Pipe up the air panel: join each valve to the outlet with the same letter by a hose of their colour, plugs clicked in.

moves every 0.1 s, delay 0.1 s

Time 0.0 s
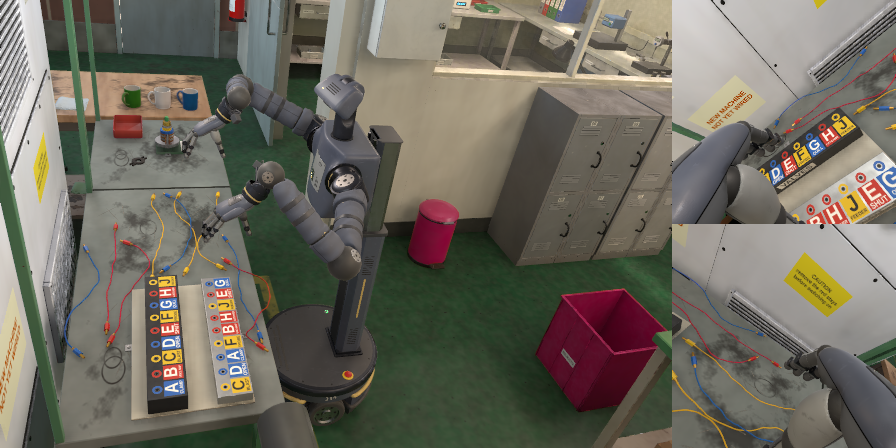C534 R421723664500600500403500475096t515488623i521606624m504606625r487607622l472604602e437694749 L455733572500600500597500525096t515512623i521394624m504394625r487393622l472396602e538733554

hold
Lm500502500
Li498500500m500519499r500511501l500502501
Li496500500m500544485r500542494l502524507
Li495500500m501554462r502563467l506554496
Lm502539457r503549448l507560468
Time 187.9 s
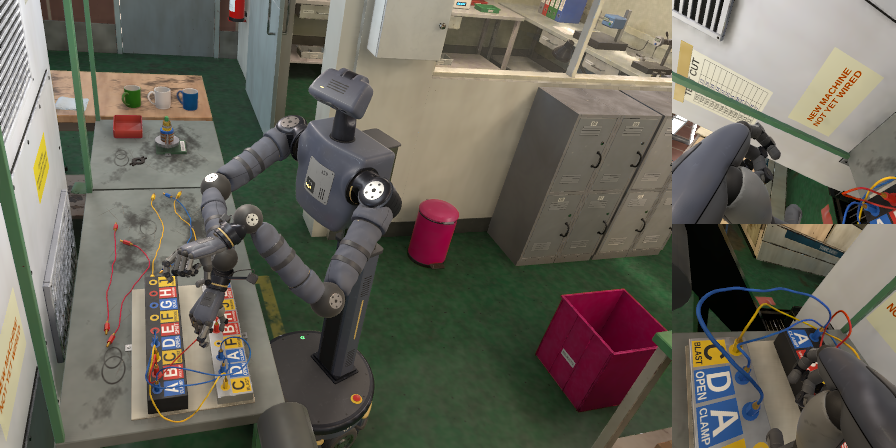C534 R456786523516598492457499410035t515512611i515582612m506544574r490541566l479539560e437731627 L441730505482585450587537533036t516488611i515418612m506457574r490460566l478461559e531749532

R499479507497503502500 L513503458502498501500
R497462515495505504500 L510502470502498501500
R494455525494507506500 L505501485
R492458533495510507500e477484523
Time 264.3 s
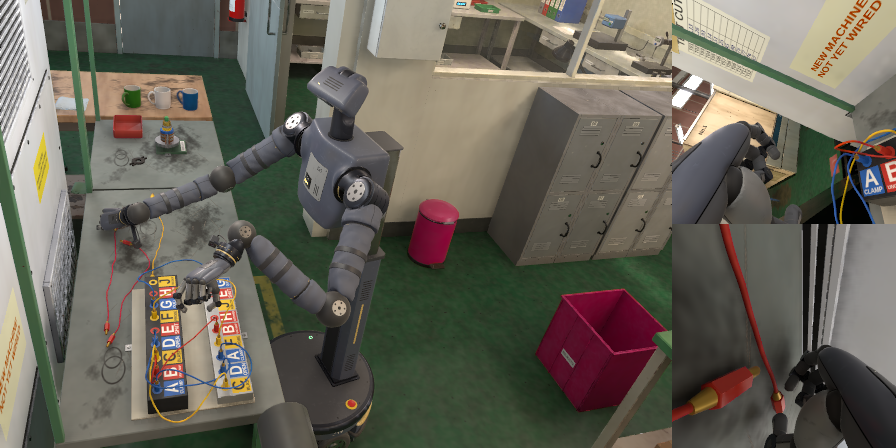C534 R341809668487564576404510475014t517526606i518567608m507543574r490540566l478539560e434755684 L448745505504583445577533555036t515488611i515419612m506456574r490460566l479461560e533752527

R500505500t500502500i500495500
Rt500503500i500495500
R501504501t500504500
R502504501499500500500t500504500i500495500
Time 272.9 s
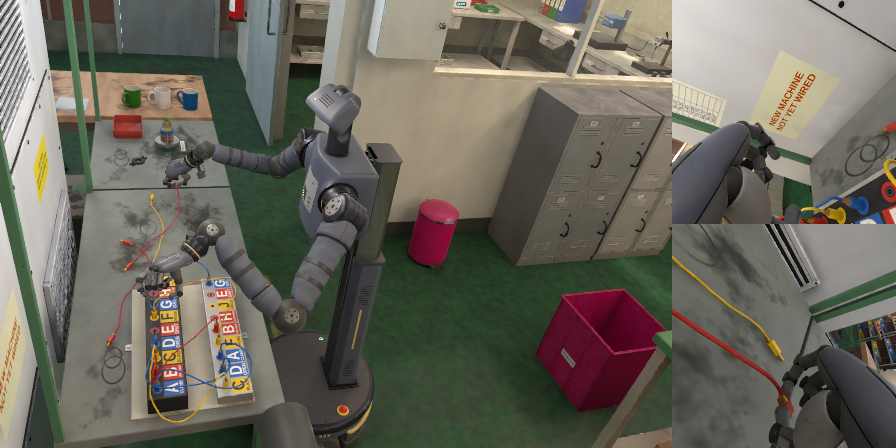C534 R380799734490594533404500472002t518534606i521557608m507545562r490544556l478542551e479775753 L416760530491583445587533536036t515488611i515419612m506456574r490460566l479461560e504767533

R494500490 L495500507500501500500 B500500482
R492500487500498500500 L496500506500501500500 B500500480
R490500483500497500500 L496500505500501500500 B500500479
R489499482500496500500 L497500503500501500500 B500500479
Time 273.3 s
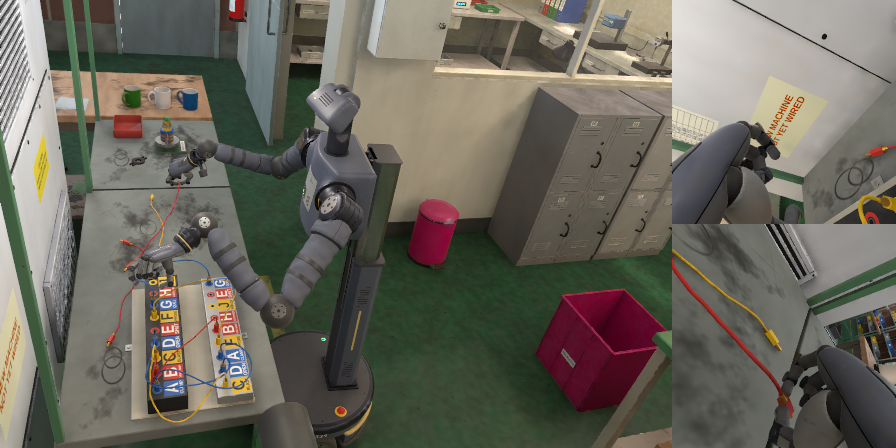C534 R382799737491594533403500475002t518534606i521557608m507545562r490544556l478542551e481775754 L407760540487583446590533529036t515488611i515419612m506456574r490460566l479461560e496768536

R488499480500496500500t503512494i500488492 B500500479
R488500479500496500500t503514492i501486490 B500500480
R488500480500496501500t503517490i501484488 L501500499 B500500481
R489500481500496501500t503520488i503482487 L502500498 B500500484
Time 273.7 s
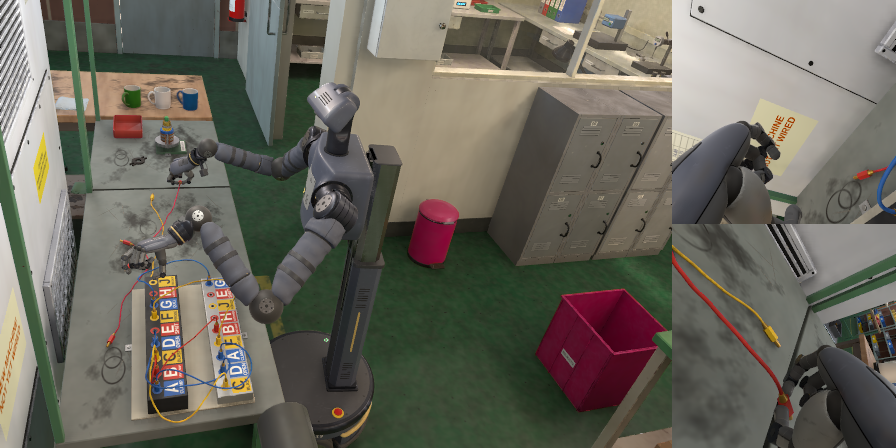C534 R382799738491594533403500475002t520533607i519557607m507545562r490544556l478542551e482776753 L400760550483583447592533522036t515488611i515419612m506456574r490460566l479461560e487768540

R490499482500497500500t502522486i504481486 L503500496500499500500 B500500487
R490499483500497500500t502524484i505479485 L504500494 B500500490
R492500486500497500500 L504500493500499500500 B500500493
R494500489i505479484 L504500493500499500500
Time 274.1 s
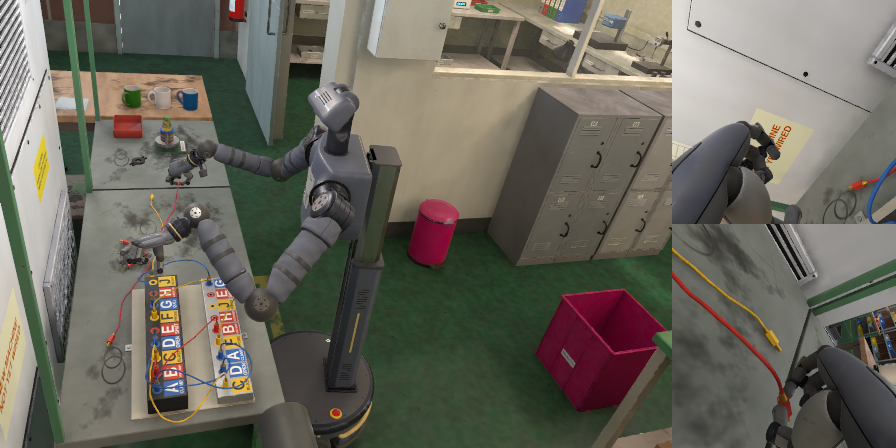C534 R381799737491594533403500474002t520534607i519557607m507545562r490544556l478542551e481777751 L398760553482583447592533520036t515488611i515419612m506456574r490460566l479461560e485768541

R495500491500498500500 L505500493500498500500
R496499493 L505499494
R498499496 L503499496
R499500498 L501500497
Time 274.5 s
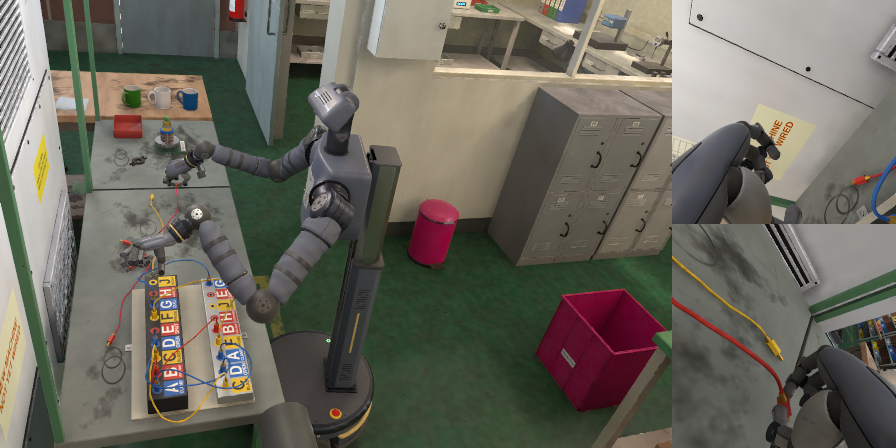C534 R380799733490594533404500472002t520533607i519557607m507545562r490544556l478542551e479777749 L400760551483583447592533522036t515488611i515419612m506456574r490460566l479461560e486768540

hold
hold
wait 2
Rt501524483 L486506510499502498500t501496496i501504496
L472512521497504496500t501495495i501505496
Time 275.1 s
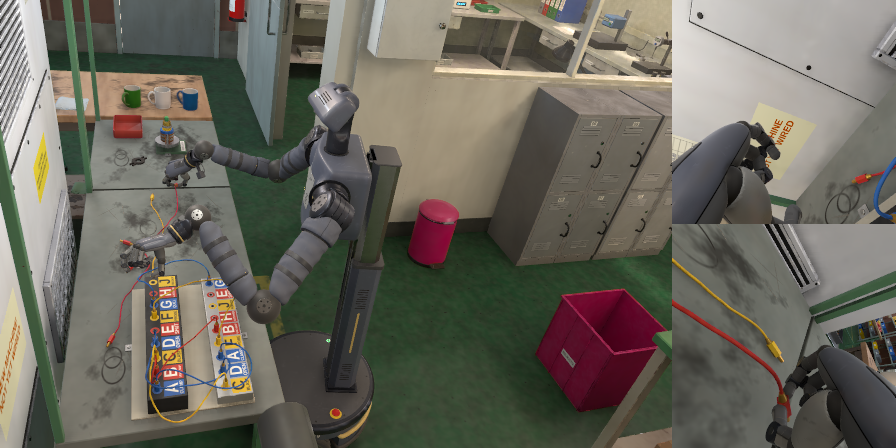C534 R380799733490594533404500472002t520533607i519557607m507545562r490544556l478542551e479777749 L399761550483583447592532522036t515488611i515419612m506456574r490460566l479461560e485768541

Rt500523484i504480485 L464517529496505494500i501504497
Rt500519488i504484489m500500499r499500499l500500499 L461519533496505493500t501496498i501504499
Rt499514491i503487492r499500498l500501499 L462520535495506493500t500498500i500501500
Rt499511493i502490494r500500499 L465521536495507494500t501494499i501506498m500500499r500500499l500500499
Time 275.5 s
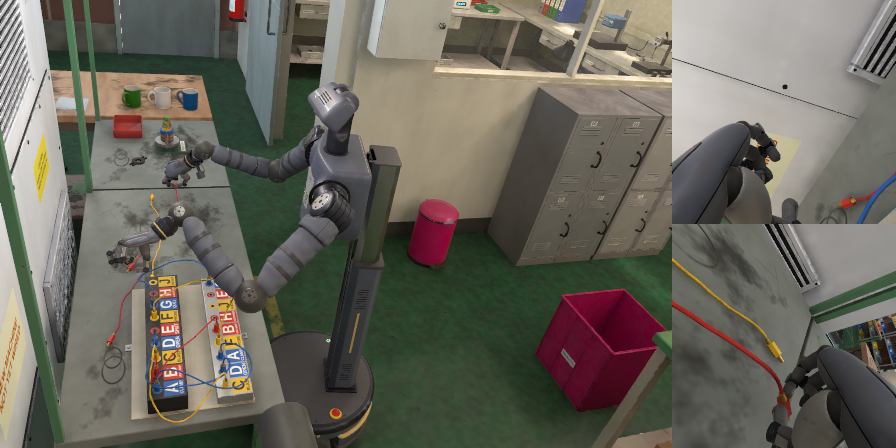C534 R379799733490594533404500472002t520534607i519557608m507545562r490544556l478542551e479777749 L385767560487582444596525515027t516483606i516424608m506456574r490460566l479461560e475767550

Rl501500500 L469523539494508493500t500498500i500502500m500501500r500499500l501500500
Rm500500501r500500501 L472524541494508493500t500496499i500504499m500500499r500500499l500500499
L477526543493509493500t500501501i500499501m500500501r500500501l500500501
L484527545492510493500t500501500
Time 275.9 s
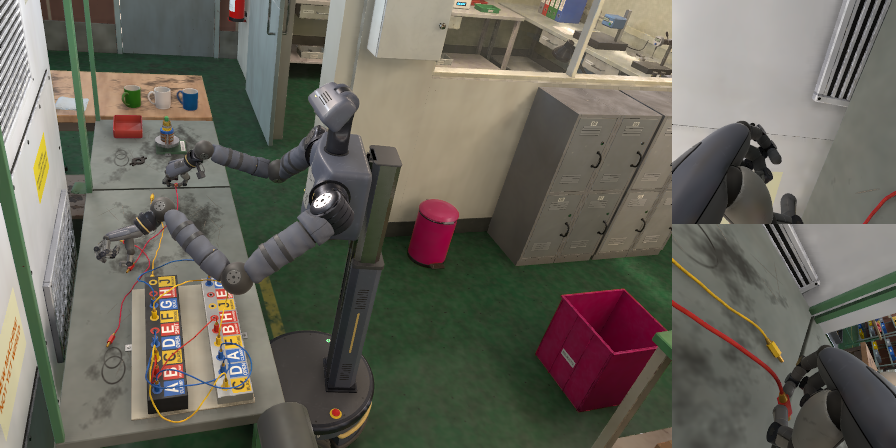C534 R379799733490594533404500472002t519534607i519557608m507545561r490544555l478542550e479777749 L370777576490578439599514503021t516478606i517428607m506457574r490460566l479461559e464764565

L492528547492510493500
L498528547492510493500e493498532
L505528547491510493500l500500499e497500529
L511527545491510493500m500500499
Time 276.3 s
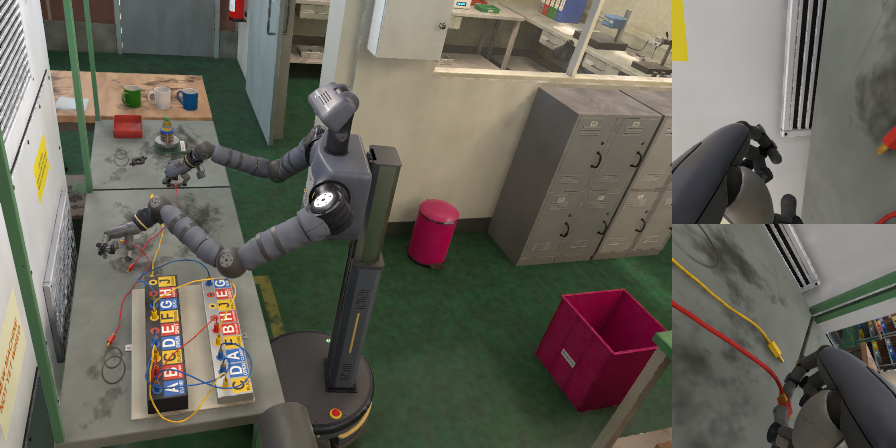C534 R379799733490594533404500472002t519534607i519557608m507545562r490544556l478542550e479777749 L364789596490572431599501487022t516479606i517427608m506456575r490460567l478461560e458763580

L514523538493509494500
L513517529495507496500
L508510516497504498500
hold
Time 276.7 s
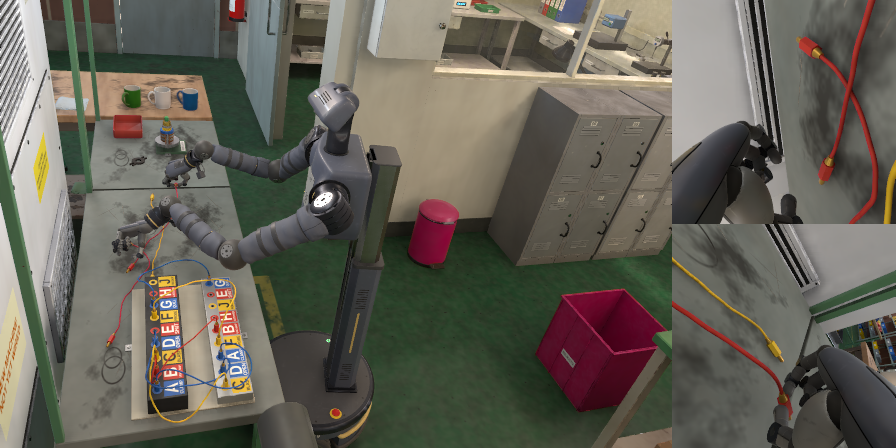C534 R379799733490594533404500472002t519534607i519557608m507545562r490544556l478542550e479777749 L368799613487565425596490475023t516479606i517427608m506456574r490460567l478461559e458765590

hold
hold
L503511498500498500500t501495500i501505500
L504521497500496500500
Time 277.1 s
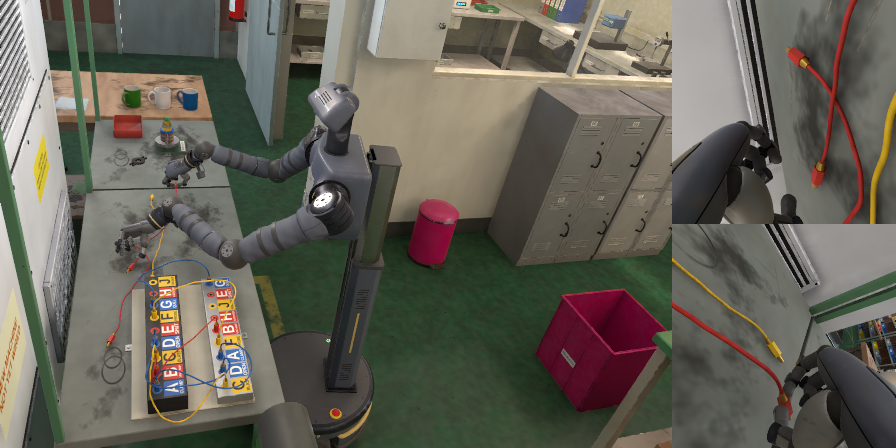C534 R379799733490594533404500472002t519534607i519557608m507545562r490544556l478542550e479777749 L369800614487564424596489474022t516479606i517427608m506456574r490460567l478461559e459766592

L504522498501496500500i500505500
L503517498501496501500t500498500i500505500e500500502
L502513499i500505500e498497500
L500509499t500498500i500505500e498497500
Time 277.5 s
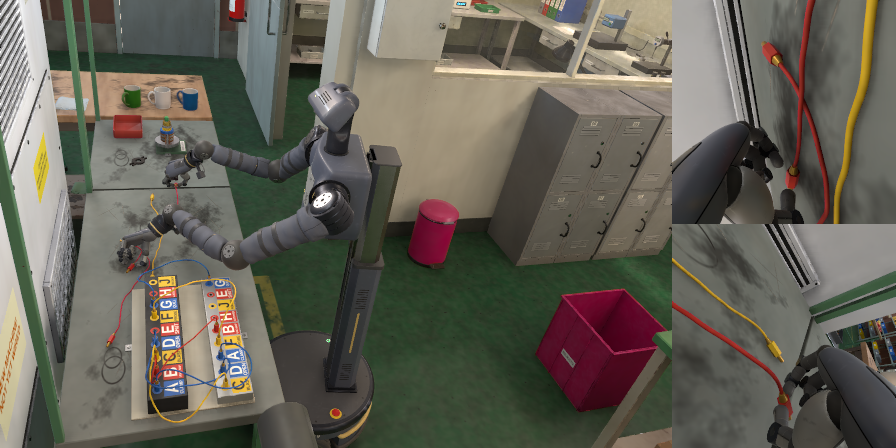C534 R379799733490594533404500472002t519534607i519557608m507545562r490544556l478542550e479777749 L371809613491564424597490480014t517474606i517434608m506457574r490460567l478461559e459766593

L501506500t501497500i501505500
L501504500t501496500i501505500
Lt500496500i501505500
L501504499500500500500t500496500i501505500
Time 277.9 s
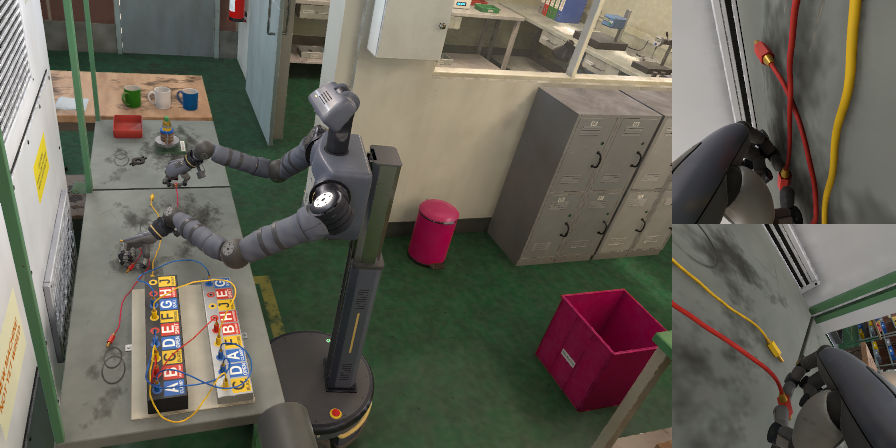C534 R380799733490594533404500472002t519534607i519557608m507545562r490544556l478542550e479777749 L371810613490564424598491480009t518471606i518438608m506457574r490460567l478461559e459766593

Rt499511494l500500501 L503504499501500505500t500497500i501505500
L505504498503500511500t500497500i501505500
L506504498504500514500t500498498i500505497r500500499
L506503498504500514500t501488494i502513492m500500498r500500497l501500498
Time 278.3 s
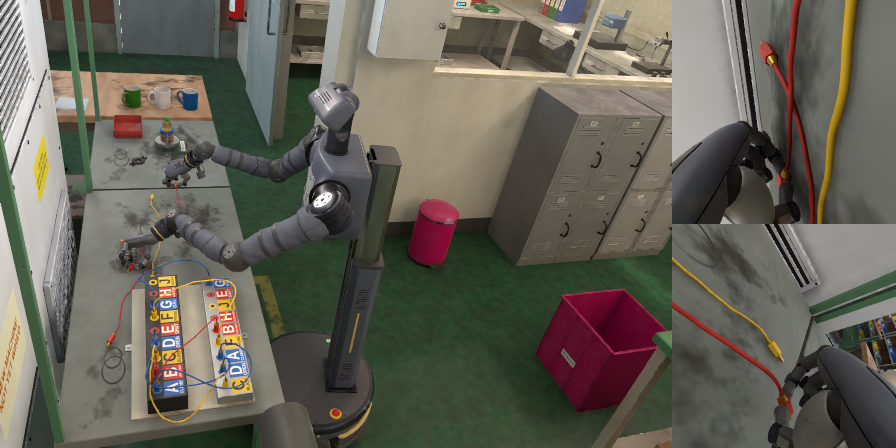C534 R380799733490594533404500472002t518534607i519557608m507545562r490544556l478542551e479777749 L371810613484565425598500480004t517467607i519441609m506457574r490460567l478461559e461768590

L504499498502500509500t503480488i504520485m500500497
L502496499t504478487i505521484m500500497r500500497l501499497
L500496499t504477486i505523484m500500497r500500497
Lt503480488i504520487m500500497r500500497l501500498
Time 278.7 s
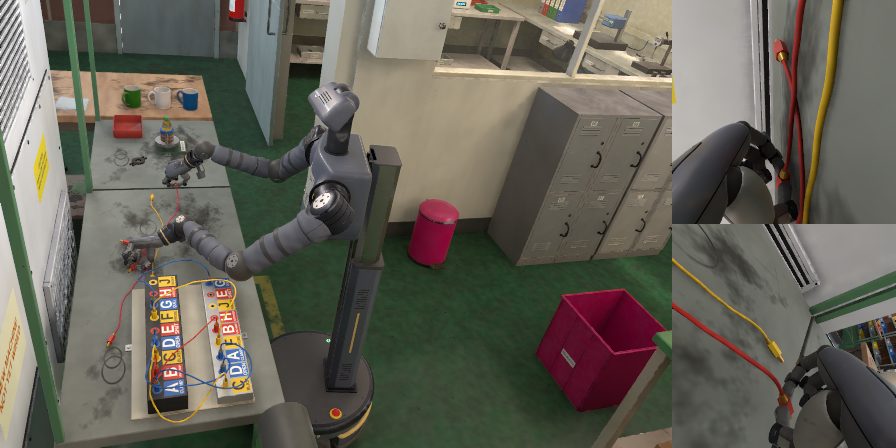C534 R379799733490594533404500472002t518534607i519557608m507545562r490544556l478542551e479777749 L372810613476564427597514480002t517466606i519443608m506457571r490460563l479461557e464772586

Lt503484491i503516490m500500497r500500497l500500498
Lt502488493i502512492m500500497r500500497l500500498
R501498497 L500497500501500500500t502489494i502511493m500500497l500500498
R508487485497499502500 L500484500504501499500m500500497r500499497l500499498
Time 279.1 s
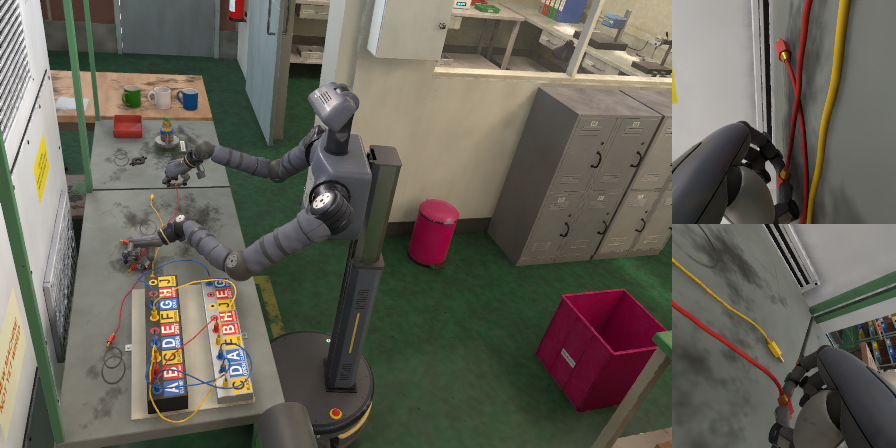C534 R379799733490594533404500472002t518534607i519557608m507545562r490544556l478542551e479777749 L372809613476564427597514480002t518466606i520443608m506456567r490460560l479460554e464772586

R515475472493497505500 L500470499509502499500
R520469464491497506500 L501460499514503499500m500499498l500499498e496493479
R521467461491497506500t501512493i502488492 L501457499517503498500r499499499e495491478
R520467461491496506500t501515492i502486491 L500458498517504498500t501487493i503513492m500499499l500499499
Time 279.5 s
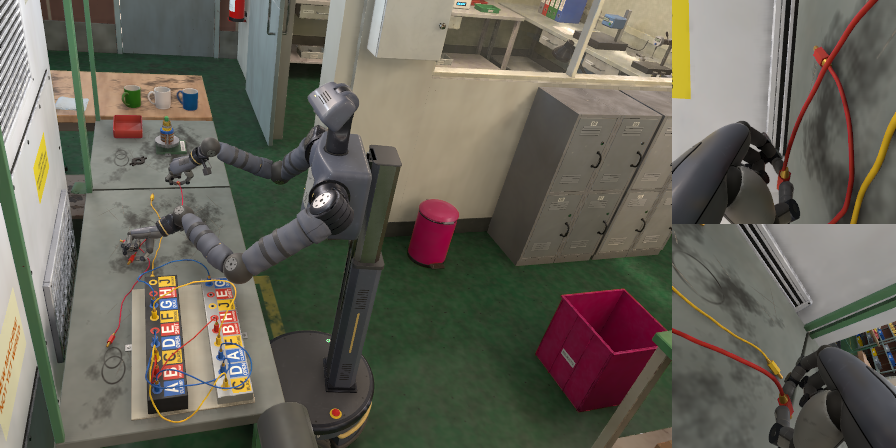C534 R385790723484596524405492469002t517534607i519557608m507545562r490544556l478542551e481779749 L372798613474573437597516479002t518466607i518443608m506456564r490459557l478459552e463770580

R519467463491496506500t502517490i504483489 L499461499517505499500t501489494i502511493r500499499
R518470465491496505500t502519488i504481487 L500463499518505499500r500498499
R516474469492496504500t503522486i505480485 L500464499517504498500
R510484482t503524484i505478483 L500471499514504499500
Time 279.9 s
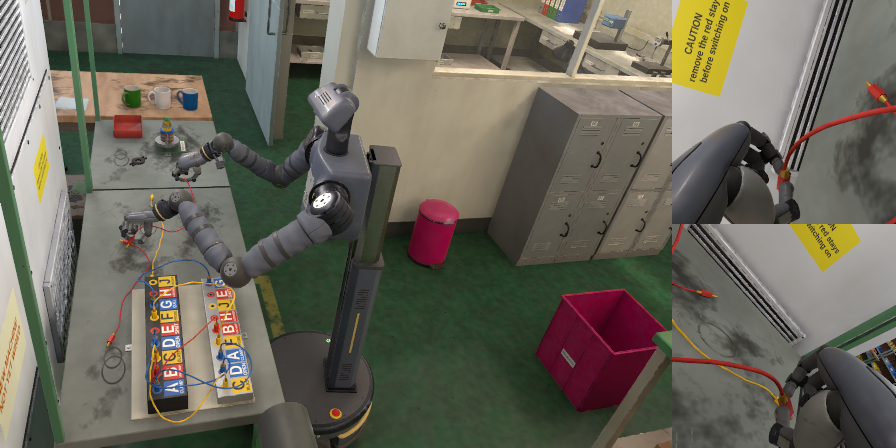C534 R395775704474596508409478465002t517534607i519557608m507545562r490544556l478542551e482782745 L372779614471588463595522478003t518466607i518443608m506455563r490457556l478458551e463766571

R503495494498499501500t502520487i504481486l501500500 L500480500510503499500
Rt502516490i504484489 L499490500
Rt501512493i502488492m500500499r500500499l500500499
R500500501500500499500t501511494i502489493
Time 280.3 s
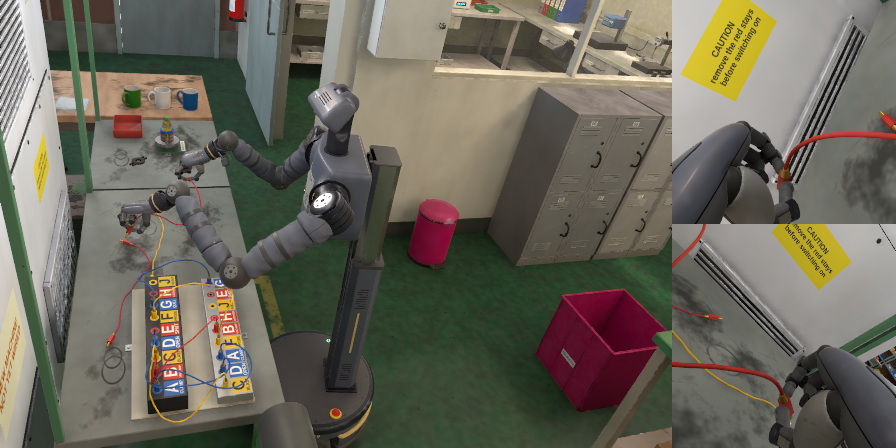C534 R397772701472596505410475465002t517534607i518557608m507545562r490544556l478542551e482782744 L372772614471592475594524477003t518466607i518443608m506455563r490457556l478458551e462765570

Rm499500500
Rm500500501l501500500
L501500500
R500498500 L501498500
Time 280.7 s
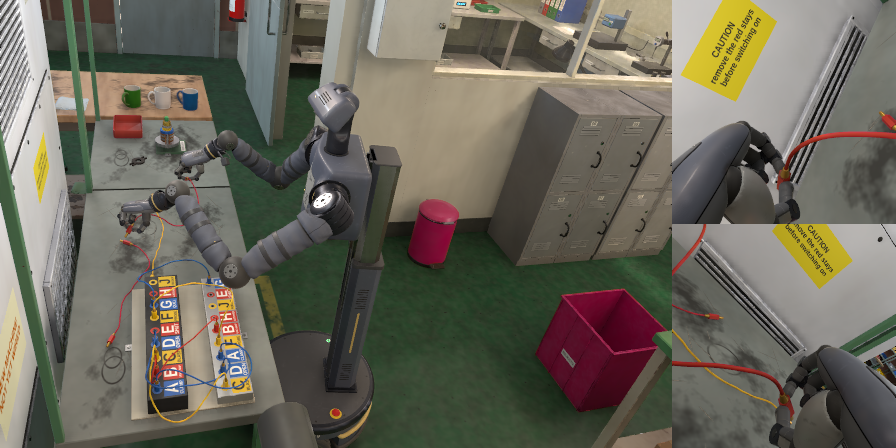C534 R397772701473596505409476465002t517534607i518557608m506545562r490543555l478542550e481782744 L372772614471592475594524477003t518466607i518443608m506455563r490457556l478458551e462765570

R500492500e501492499 L500492500e500491497
R500484500e501483499 L500483500e500482498
R501477500e500478500 L500477499e500478499
R501475500e498478500 L501475500e500478500
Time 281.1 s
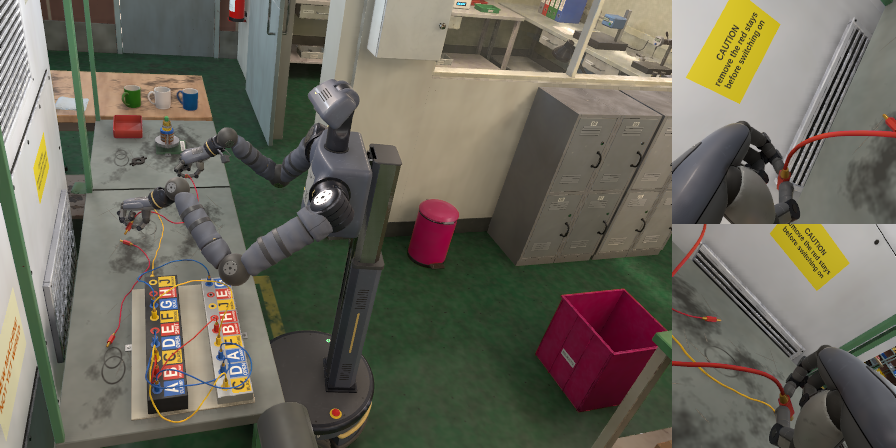C534 R397768701473596505409476465002t517534607i518557608m507545562r490543555l478542550e481778744 L372768614471592475594524477003t518466607i518443608m506455563r490457556l478458551e462761569

R500475500e498478500 L500475500e499478500
R500480500e501480500 L500480501e501480499
R500488500e504484500 L500488500e502484499
hold
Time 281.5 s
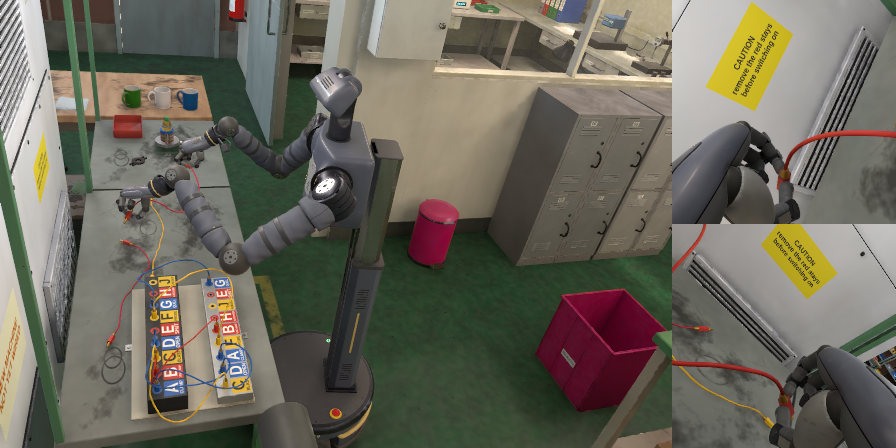C534 R397757701473596505410476465002t517534607i518557608m507545562r490543555l478542550e481767744 L372757614471592475594524477003t518466607i518443608m506455563r490457556l478458551e462750569

hold
hold
hold
hold
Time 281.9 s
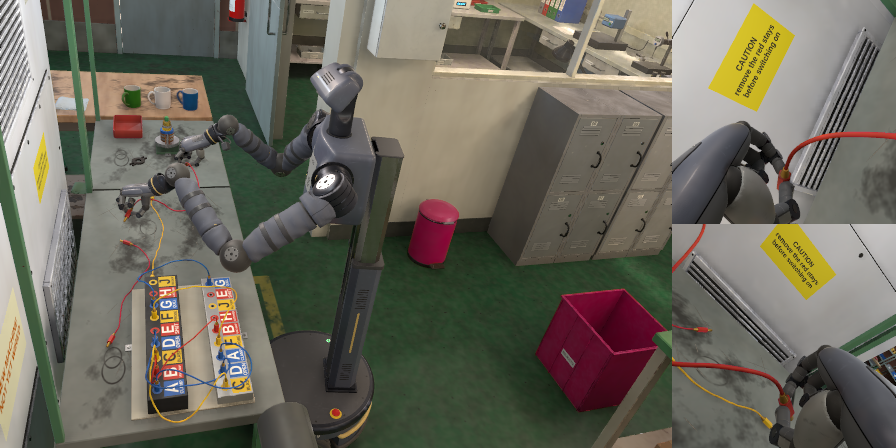C534 R397757701473596505409476465002t517534607i518557608m507545562r490543555l478542550e481767744 L372757614471592475594524477003t518466607i518443608m506455563r490457556l478458551e462750569

hold
hold
hold
hold
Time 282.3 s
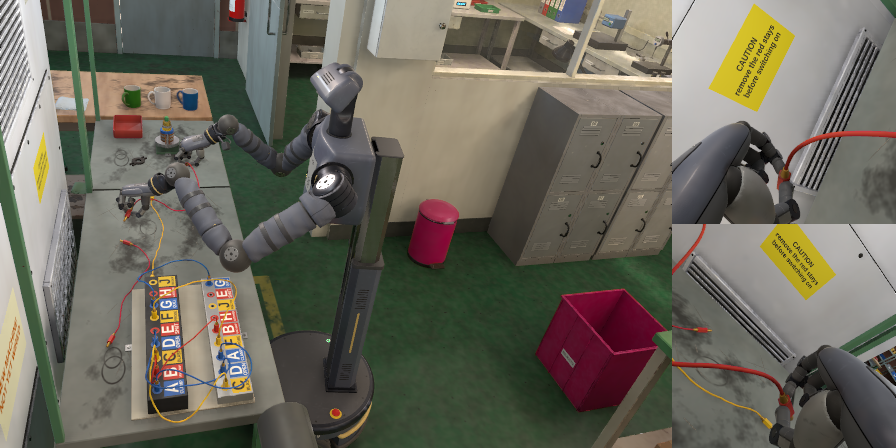C534 R397757701473596505409476465002t517534607i519557608m507545562r490543555l478542550e481767744 L372757614471592475594524477003t518466607i518443608m506455563r490457556l478458551e462749569

hold
hold
hold
hold
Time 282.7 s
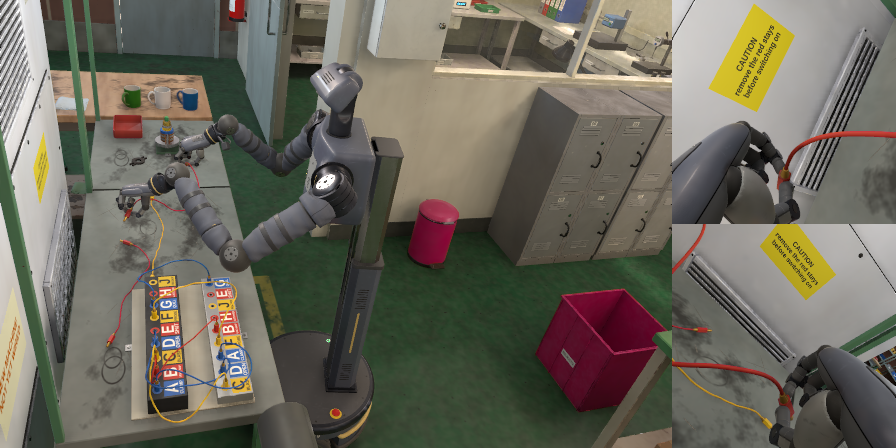C534 R397757701473596505409476465002t517534607i519557608m507545562r490543555l478542550e481767744 L372757614471592475594524477003t518466607i518443608m506455563r490457556l478458551e462749569

hold
R502500485497498499500 L497497488506502499500
R505500470494495498500 L494493475511503498500
R508499458492494497500 L493491463515504497500t501487493i503513493
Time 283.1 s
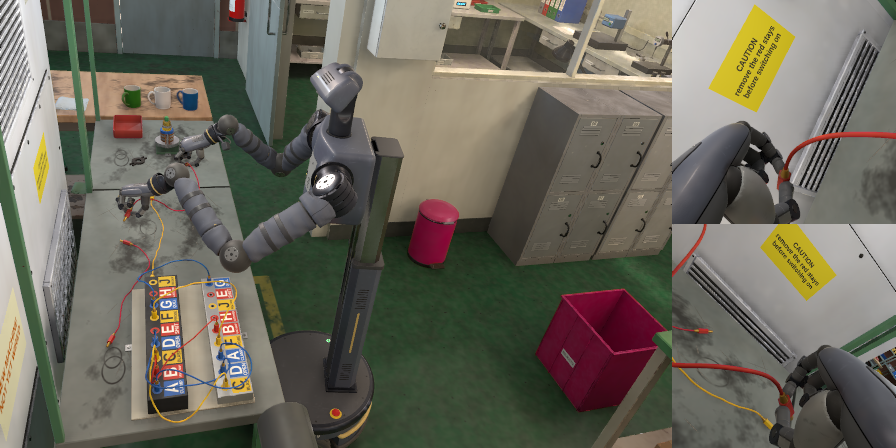C534 R398757697474597501410476463002t517534607i519557608m507545562r490543555l478542550e480768741 L371756611471594481594524477003t518466607i518443608m506455563r490457556l478458551e464750565

R510499452491493496500 L494491457517505497500t500489493i502511493
R512500451490492496500 L498493454518505497500
R515500453490492496500 L503495454518505496500
R518500454490493495500 L509497453518506495500t501489494
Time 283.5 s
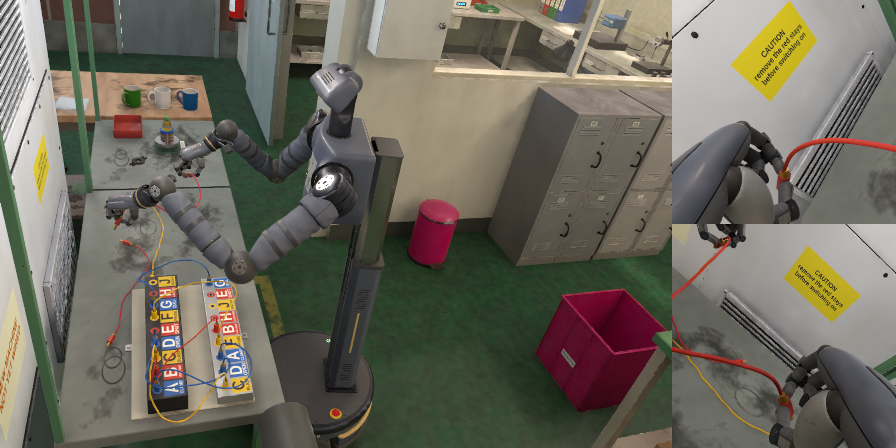C534 R403757679480597487412476458002t517534607i519557608m507545562r490543555l478542550e478770734 L370753596474596504594526477002t518466606i518443608m506455563r490457556l478458551e469749555

R521500455490493495500 L514499452517506494500t502486492i503514491
R523500456490493495500 L519500450516505494500t502488493i503513492
R525500457491493495500 L523500451516505495500t502485491i503515490
R526500457491493495500 L527500454515505495500i503514491
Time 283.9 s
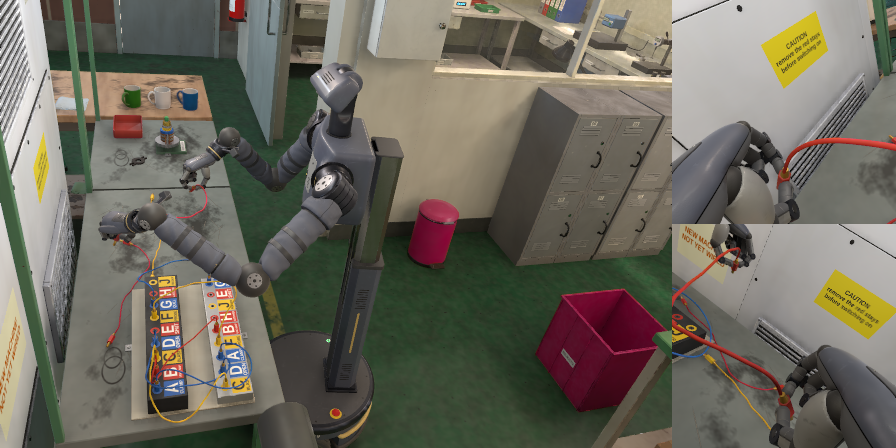C534 R413757659490595472416477452002t517534607i519557608m507545562r490543555l478542550e478774724 L377752576481593530593526476003t518466606i518443608m506455563r490457556l478458551e478749543

R526500457491493495500e503504486 L529501455514504495500t501487493i503513492m500500499
R525501458491492494500e501502491 L530502456513504495500t501485491i502515490
R523502458491492494500t503512494i503488493r500500501l500500501e498500494 L531506458512504494500t502483490i504517489
R521505456491493493500e495499497 L530515462511504493500t502480488i504519487
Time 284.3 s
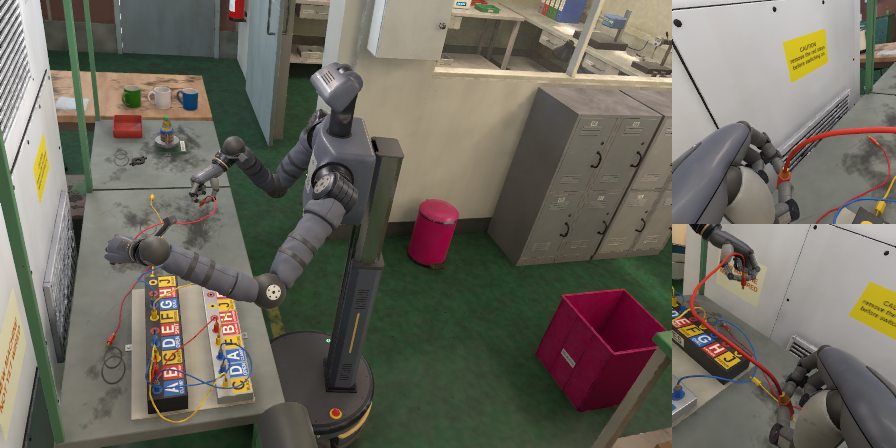C534 R427757638504591458420478445002t517534606i519557608m507545562r490543555l478542550e479776716 L393753555490584553593526476002t518466606i519443608m506455562r490457556l478458551e492749533

R519508455492493493500i499488492e490495501 L528525466509503492500t503478486i504521485
R516513455492493492500t503514492i495488491e489495498 L524536472506502490500t503476484i505523483
R513517456493494491500t504516491i497485489e488494496 L520543478503502489500t503480487i505520486
R510520456494494490500t504519488i501482487e483490496 L516547483502502488500t502484490i503516489m500499499r500499499l500499499
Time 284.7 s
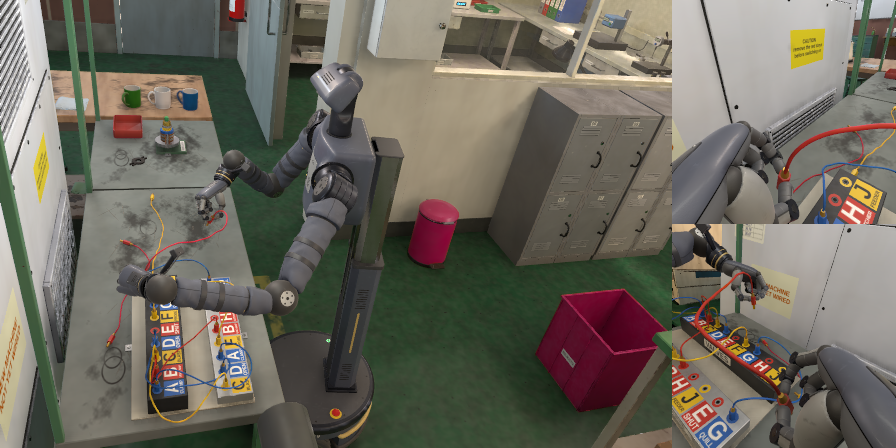C534 R437762617519584449423481439002t518534607i519557608m507545562r490543556l478542551e474774715 L406765542502577564595518475002t517466607i518443609m506455562r490457556l478458551e498751531

R507521458494494490500t503521487i505481486e481488495 L514547485501501489500t502487493i503513492
R504518466495496492500t502523485i505479484e488493491 L511539489500500491500r500500499
R503513476497497495500 L508528492500500494500t502488493i503512492m500500501l500501500
R502507488 L504514496500500497500t501486492i503514491
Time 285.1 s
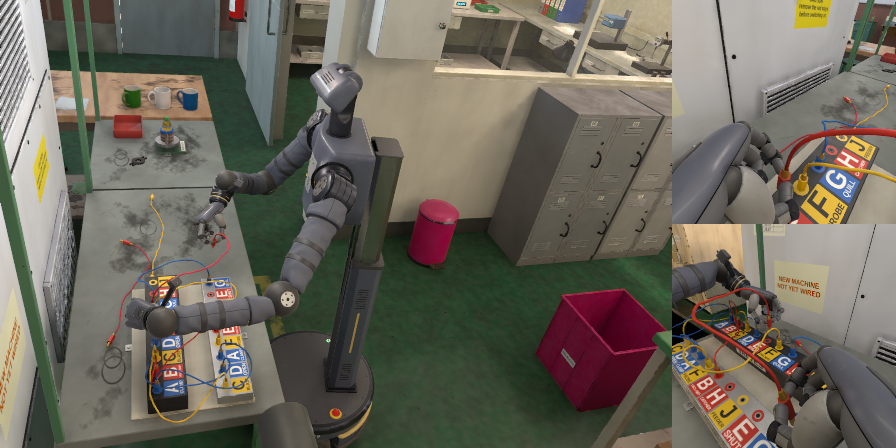C534 R441770601534577446426487434001t520535606i519557607m507545562r490543556l478542551e469771710 L412784536514574566597504474003t518466607i518443609m506454561r490456555l478457550e498751532

R501502497t501521487i505480486 Lt501489493i502511492r500500501
Rt501517490i504484489m500500499r500500499l500500499 Ll501500501
Rt500512493i503487492m500500498r500501498
Rt499509495i502490494m500500499 L500500500499500500500
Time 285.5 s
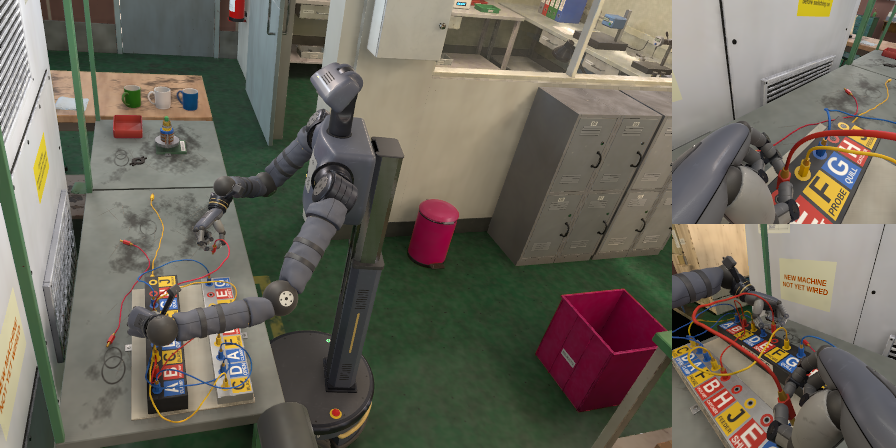C534 R442771599535576446427487433001t520535606i519557608m507545562r490543556l478542551e469771710 L413786535515574566597503474003t518466606i518443608m506454562r490457555l478458550e497751532

hold
Rm500500501r500499501
L501499500
hold
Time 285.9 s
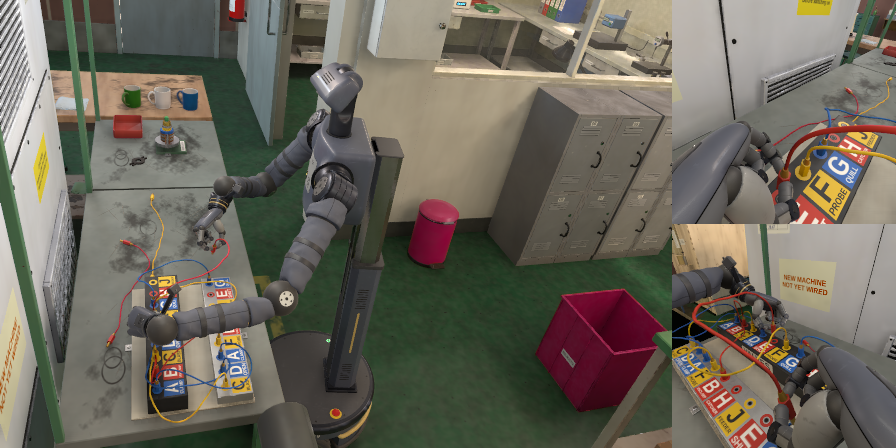C534 R442771599535576446427487433002t519534606i519557608m507545561r490544555l477542550e469771710 L413786535516574565597503474003t518466606i518443608m506454562r490456556l478458551e497751532

L500502500501500500500
R500500500 L500505500502500500500
L500507500502501500500
L500508500502501500500
